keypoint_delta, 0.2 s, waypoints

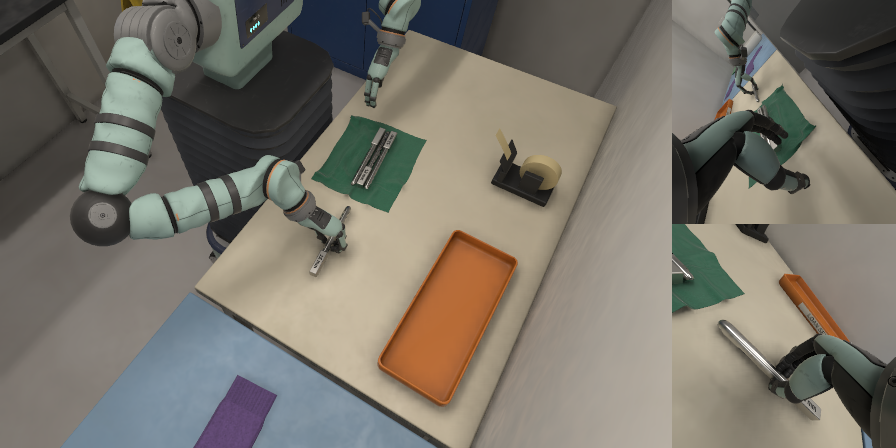R -21 871 493, 0 100 0, 91 0 -42, 11, tips 13 29 104, 17 52 105, 3 53 105. L 87 825 879, 0 100 0, 36 0 93, 56, tips 12 -6 104, 18 -73 105, 3 -74 105. Base. Camera 883, -1 85 52, 100 1 0

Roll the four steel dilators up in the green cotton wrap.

R500499500509501496490501505t501514495i500490496m500496499 L500500500501500505498500496t500499500i500500500m500499500
